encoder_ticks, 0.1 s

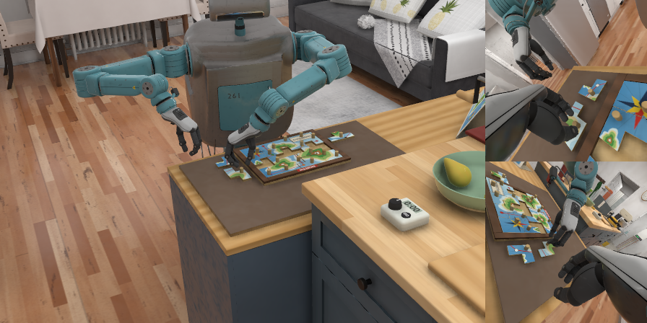R joints 105 76 -82 129 85 -59 15, 482 -245 102, 0 0 -100, 77 64 0, 18, tips 15 30 124, 24 63 125, 6 63 125. L joints 115 6 -106 73 129 -50 -48, 532 -91 58, 0 0 -100, 17 98 0, 18, tips 15 -30 124, 24 -64 125, 6 -63 125. Torso joints 152. Base. Camera 2191 -370 968, -87 15 -48, 20 98 -6
3243,2916,1114,3512,3016,1377,2215,18,15,30,124,24,63,125,6,63,125,3351,2117,847,2878,3520,1476,1506,18,15,-30,124,24,-64,125,6,-63,125,152,0,0,2048

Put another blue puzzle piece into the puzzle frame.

3242,2916,1114,3511,3016,1377,2215,19,15,29,124,24,63,125,6,63,125,3347,2117,845,2878,3517,1479,1505,19,15,-30,124,24,-64,125,6,-63,125,152,0,0,2048
